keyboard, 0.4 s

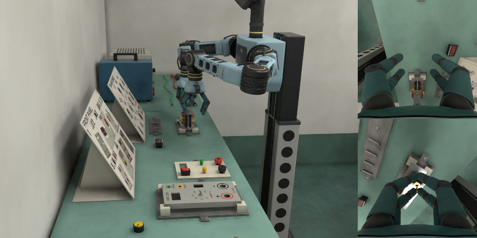R 39 519 1835, -1 100 1, 80 0 59, 0, tips 19 -5 130, 19 6 131, -19 6 131, -19 -8 130. L 69 474 1556, 0 100 0, -100 0 -9, 55, tips 19 36 131, 19 -35 131, -19 -35 131, -19 36 131. Base. Camera 635, 0 31 95, 100 -1 0

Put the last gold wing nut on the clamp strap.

R> d2 f1 k1 e31
